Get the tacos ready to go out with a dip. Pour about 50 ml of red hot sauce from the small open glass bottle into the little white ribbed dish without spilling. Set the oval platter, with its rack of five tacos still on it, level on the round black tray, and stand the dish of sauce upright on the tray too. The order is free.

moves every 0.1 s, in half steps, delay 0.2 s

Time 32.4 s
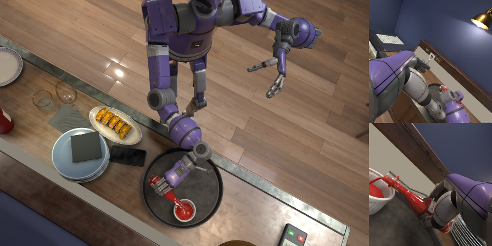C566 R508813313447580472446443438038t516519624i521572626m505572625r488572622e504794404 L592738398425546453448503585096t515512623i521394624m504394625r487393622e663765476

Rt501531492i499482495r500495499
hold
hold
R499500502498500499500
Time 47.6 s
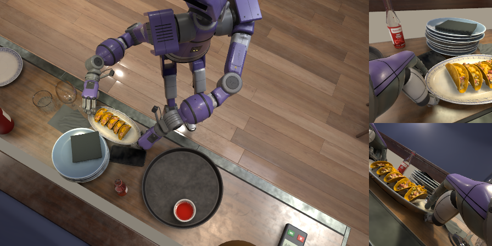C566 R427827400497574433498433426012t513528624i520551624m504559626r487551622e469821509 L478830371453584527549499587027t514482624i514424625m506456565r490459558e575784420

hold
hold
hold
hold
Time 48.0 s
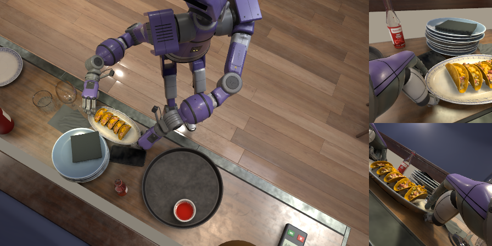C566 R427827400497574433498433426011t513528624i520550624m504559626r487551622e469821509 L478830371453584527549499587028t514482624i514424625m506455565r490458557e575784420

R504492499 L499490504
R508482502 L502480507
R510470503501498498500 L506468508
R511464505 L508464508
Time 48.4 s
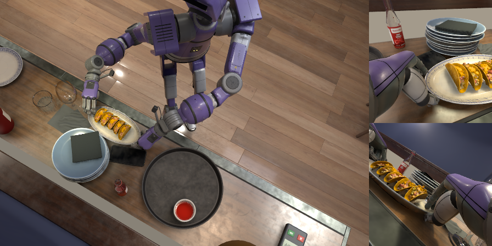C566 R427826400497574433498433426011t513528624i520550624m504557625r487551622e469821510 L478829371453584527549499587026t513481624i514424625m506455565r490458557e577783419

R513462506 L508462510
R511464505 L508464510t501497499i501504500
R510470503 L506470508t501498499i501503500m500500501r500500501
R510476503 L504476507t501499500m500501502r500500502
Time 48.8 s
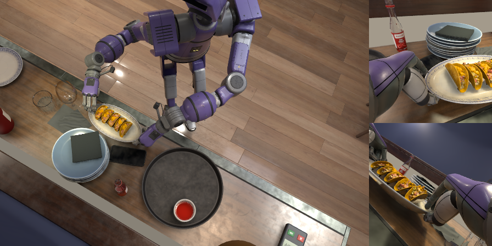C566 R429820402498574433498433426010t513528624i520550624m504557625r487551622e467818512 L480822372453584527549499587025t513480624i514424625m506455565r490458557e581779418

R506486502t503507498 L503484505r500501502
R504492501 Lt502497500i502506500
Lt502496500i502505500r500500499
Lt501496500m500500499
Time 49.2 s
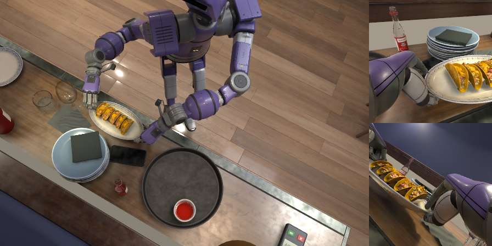C566 R430816402498574433498433426010t512528624i520550624m504556625r487551622e466817513 L481819373453584527549499587026t514481624i514424625m506456566r490458559e583778417

R504496499500498500500 Lt501498500i501502500
R511494490500496500500 L507492498499498502500m500500501r500500501
R520490480500496500500 L519488491499496502500t501500500i501501500m500500502r500501502
R532484467498494499500 L533484484500494500500i501501500m500500503r500501503
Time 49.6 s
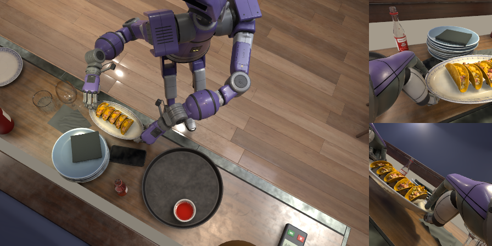C566 R431816402499574433499433426010t512528624i520550624m504556625r487551622e466817513 L481819373453584527549499587026t514481624i514424625m506456566r490458558e583778417

R538480458498490499500 L543480478500492500500t501500500
R544478450500488500500 L553476473499490502500t501498500i501503500m500500502
R553474442500488500500 L560474470500488500500t501497500i501505500m501500500
R561470435500486500500 L567472466500486500500t501496500m500500498r500499499
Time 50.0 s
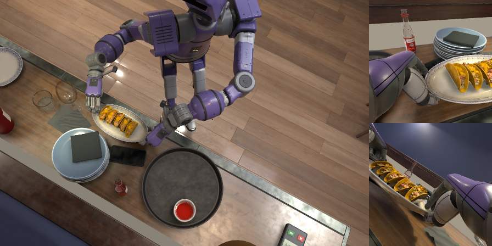C566 R437813395502574433503433426010t512528624i520550624m504556625r487551622e460817508 L489816368451584524544499590027t514481624i514423625m506456569r490459561e591776416

R561472435500484500500 L567470464499486502500i501504500r500499498
R562470432498484499500 L570468463499486502500t501498500i501502500
R562470432498486499500 L569470465500486500500t501500500m500500501r500501500
R564470432500486500500e466508417 L567470466500486500500i501501500r500501502
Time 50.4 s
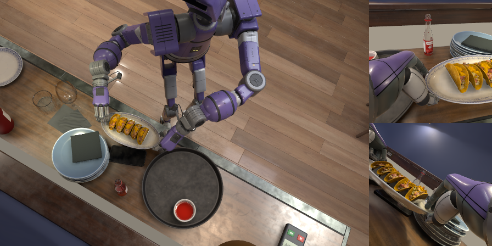C566 R449808381509574434511433426010t512528624i520550624m504556625r487551622e451818495 L504811360449584519533500594025t513481624i514424625m506456567r490458560e601773417

R563470434500484500500e469504413 L567470466500486500500t501501500i501501500m500500502
R564470432498484499500 L567470464500486500500t502500500i501500500m500500502r500500502
R564472432499486498500 L566470464498486499500i501501500m500500502r500500502
R564474432501486498500 L566472464498486499500t502498500i501503500r500500501
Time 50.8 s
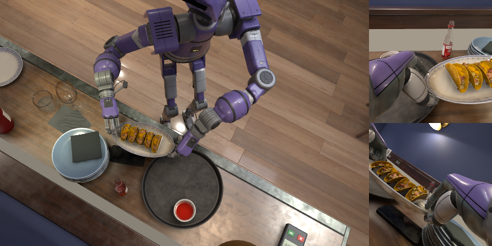C566 R460803368515575435518433428010t512528624i520551624m504556625r487551622e445819482 L517806353447584514524499597027t513482624i514423625m506456569r490459561e608770418

R566476433500484500500 L567476464499486502500t502496499i502506499m500500499r500500499
R567488433498486499500 L565486466499488502500t502495499i502507499m500500497r500500497
R567500435498486499500 L566500464500488500500i501505500
R566514437498488499500 L563516465500488500500m500500497r500499498
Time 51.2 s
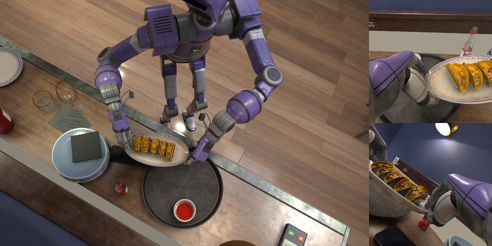C566 R476798352523575438527433430010t512528624i520551624m504556625r487551622e440815459 L534801344446584507512500599025t514481624i514424625m506456570r490459562e616768420

R564530438500488500500t504507499 L561530465500490500500t501497500r500499498
R562542446501490498500 L556542467498490499500t501498500
R548538459499492498500e529516462 L542538474t501500500i502503500
R524518481e519512482 L517518490499498502500t501500500i502502500m500500501r500500501
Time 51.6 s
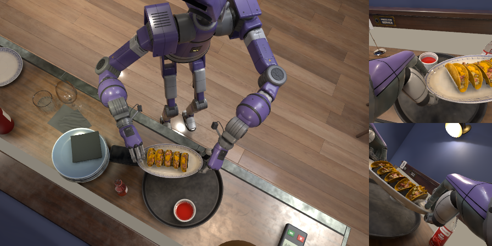C566 R489804338529575440533434433010t512528624i520551624m504556625r487551622e442814445 L548807336446584503503499600025t514480624i514424625m506456566r490458559e618771421

L500498500t501501500i501501500m500500502r500501502
Lt501500500m500500503r500501503
Lt501498500i501503500
R500500500500500500500 L500500500500500500500t501496500i502505499
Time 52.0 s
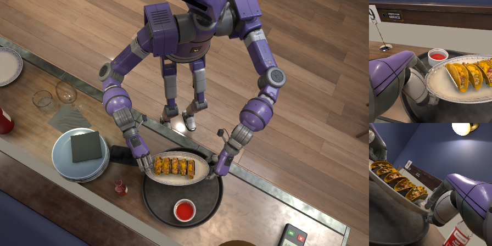C566 R493808334530574440534433434010t512528624i520551624m504556625r487551622e445815443 L552811333445584501501499600027t514482624i514423625m506456567r490459560e619773421

Lm500500499r500499499
Lm500500498r500499498
hold
hold
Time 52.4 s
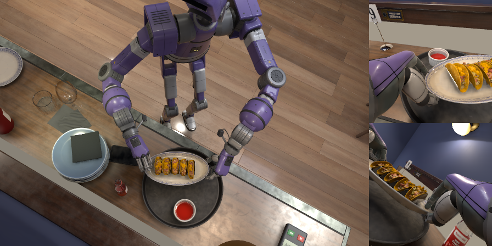C566 R493808334530574440534433434010t512528624i520551624m504556625r487551622e444815443 L552811333446584501500499600025t514480624i515425625m506456568r490459561e619773421

R528522481501496498500 L520518489498498501500i501503500
R551544464501494498500 L537540477496496501500t501498500i501502500
R549552465500494500500 L537552477498496499500t501499500
R533546478 L521546485i501501500m500500501r500500501
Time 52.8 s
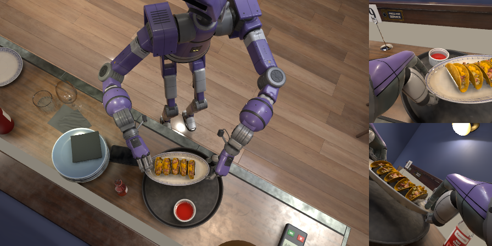C566 R496812332532574441535433434010t512528624i520551624m504556625r487551622e447816440 L555814332445584500499500600025t514480624i515425625m506456567r490458559e619776422

R517540490 L505538495498498499500t502500500r500501501
R509534496501498498500 L501532498m500500502r500501502
R509530496 L499526498t502499500i501503500m500500501
R507522496 L496522499499500502500t502497500i501504500r500499500
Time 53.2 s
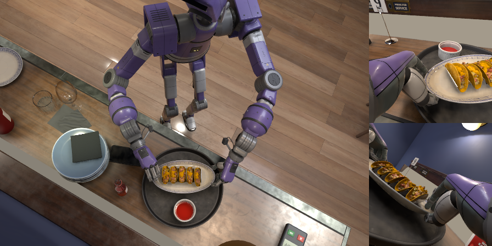C566 R502822327533575442537433435010t511528624i520551624m504556625r487551622e450818438 L560824328446584498497500600025t513481624i514424625m506456568r490459560e617780422

R506510500 L496510501m500500498r500499498
hold
Lt502499500i501503500
Lt502500500i501502500
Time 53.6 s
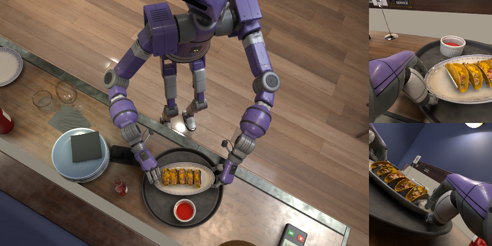C566 R502826327533575442537433435010t511528624i520551624m504556625r487551622e450818438 L561829328445584498496500600025t513480624i514424625m506456568r490458560e616782422

Rt504505499 Lt501500500i501501500m500500501r500500501
Rt501502500
Rt500499500m500501500r500501500 Lt500501500i500499500m500499500r500500499
Rt500499500i500502500m500502500r500502500 Li500499500m500500499r500500499
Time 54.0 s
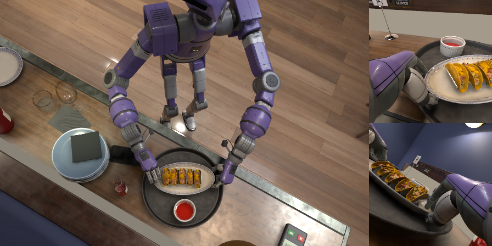C566 R502826327533575442537433435010t511528624i520551624m504556625r487551622e450818438 L561829328445584498496500600025t513480624i514424625m506456567r490458560e616782422

Rt501498500i500503500m500503500r500503500 Lt500502500i500498500
Rt502498500i500504500m500503500r500503500 Lt501503500i501498500
Rt503495500i500508501m500507500r500506500 Lt501508500i500494500m500500501r500500501
Rt505495500i500511501m500507500r500509500 Lt502516500i501488500m500500504r500501504
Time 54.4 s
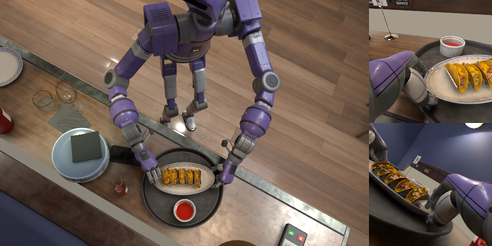C566 R503826327533574442537433435014t509526624i520553624m504558625r487554622e451818438 L561829328445584498496500600027t512481624i514422625m506456567r490458559e616782422

Rt507496501i500510501r500509500 Lt503521500i502483500m500500506r500501505
R500502500500500500500t508496502r500509500 Lt502514500i503485500m500500505r500501505
R502502501t508497502r500505500 Lt501504500i502492500m500500503
Rt507497501 L502500499t500498500i500503500m500500502
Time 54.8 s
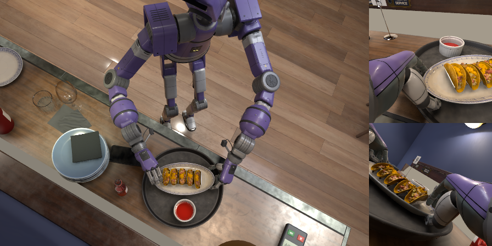C566 R503826327534574442537433436026t512524623i520564625m504566625r487563622e451818437 L560828328445584498497500600053t515499624i515406625m506456572r490459563e616782422

Rt507497501i501501501 Li499506500r500500501
R502504501 Li499505500
Li500503500
Li500502501
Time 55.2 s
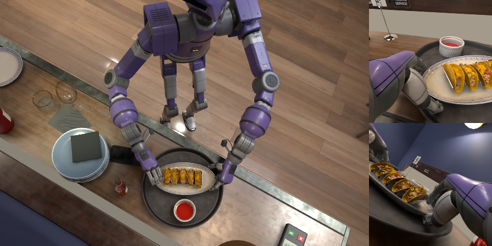C566 R503825327533574442537433436027t516524624i521566625m504566625r487567622e451818437 L560828328445584498497500600053t515499624i515406625m506456574r490460566e616782422

Li500502501
Rt503497501
Li500503500
Rt503497500
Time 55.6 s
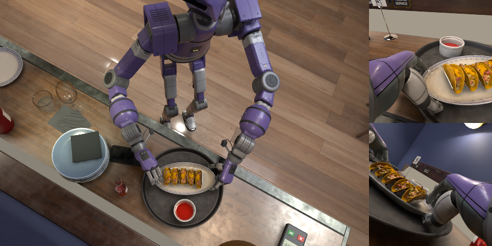C566 R503825327533574442537433436027t516524625i521566626m504566625r487567622e451818437 L560828328445584498496500600053t515499624i515406625m506456574r490459566e616782422

R501504502t502497500
R497500510
R491494518 L502498501
R486488523t501496501 L510490501
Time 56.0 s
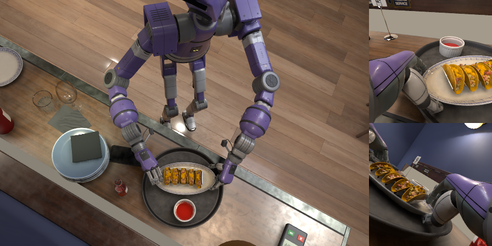C566 R503826327533574442537433436026t517525624i521566626m504566625r487567622e450818438 L560829328445584498496500600052t515499624i515408625m506456574r490459566e616782422

R486482523t499499500 L520480501
R486468521t497503500 L527462501
R489454520t497506500 L529448501i501500500
R489438526t498505500 L529438508i501499500
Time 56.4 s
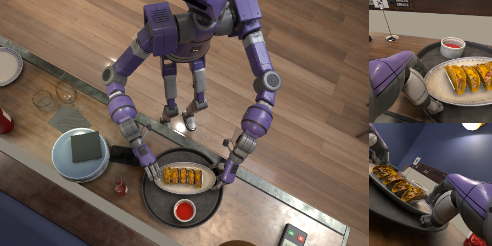C566 R500822332534574442537433436030t517521625i521566626m504566625r487567622e447817442 L563826328445584498497500600051t515499624i515409625m506456574r490459566e619780423

R487426532e482488512 L528432518i500499500
R488424538e482486514 L524428535
R489428543e479484515 L520426549
R490436539 L518434550
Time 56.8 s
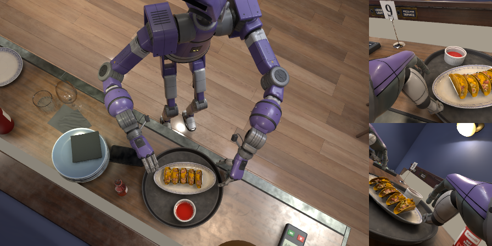C566 R497808338533574442537433436024t515527625i521566626m504566625r487567622e443814445 L569812331445584497496501600052t515499624i515408625m506456574r490459566e628773426

R494450531 L513448545
R496464522 L508462533
R496476515 L506474522
R498486508 L503486511
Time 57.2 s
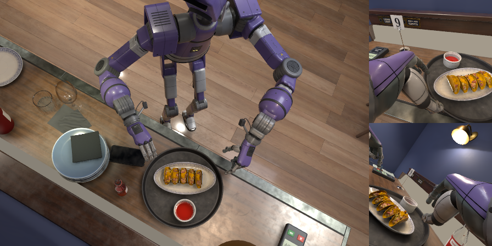C566 R496797345533574442537433436024t515527625i521566626m504566625r487567622e440812447 L572800340445584497496501600052t515499624i515408625m506456574r490459566e636768431

hold
hold
hold
hold
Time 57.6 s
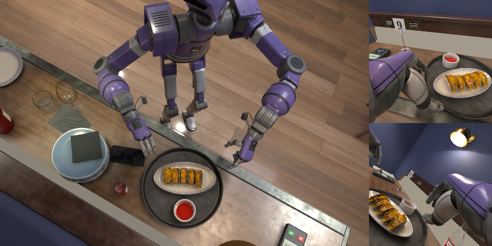C566 R495793347533574442537433435024t515527625i521566626m504566625r487567622e439811447 L573796343445584498496501600052t515499624i515408625m506456574r490459566e639767432

hold
hold
hold
hold
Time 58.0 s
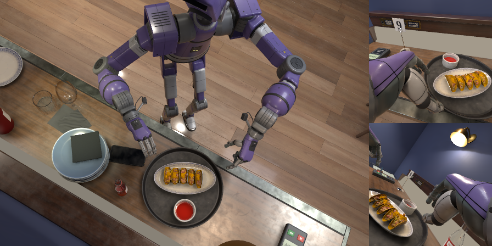C566 R495793347533574442537433435024t515527625i521566626m504566625r487567622e439811447 L573796343445584498497500600052t515499624i515408625m506456574r490459566e639767432

hold
hold
hold
hold
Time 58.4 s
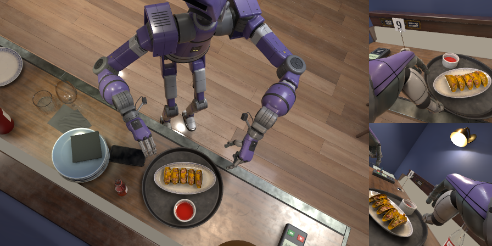C566 R495793347533574442537433435024t515527625i521566626m504566625r487567622e439811447 L573796343445584498497500600052t515499624i515408625m506456574r490459566e639767432

hold
hold
hold
hold
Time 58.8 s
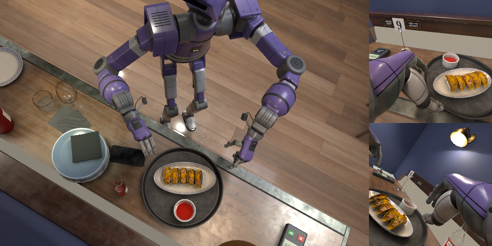C566 R495793347533574442537433435024t515527625i521566626m504566625r487567622e439811447 L573796343445584498497500600052t515499624i515408625m506456574r490459566e639767432

hold
hold
hold
hold
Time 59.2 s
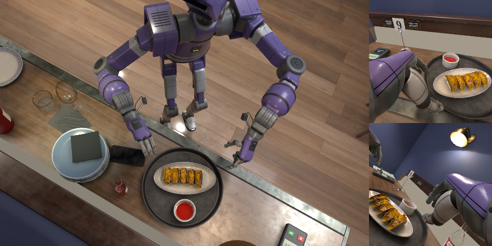C566 R495793347533574442537433435024t515527625i521566626m504566625r487567622e439811447 L573796343445584498497500600052t515499624i515408625m506456574r490459566e639767432

done
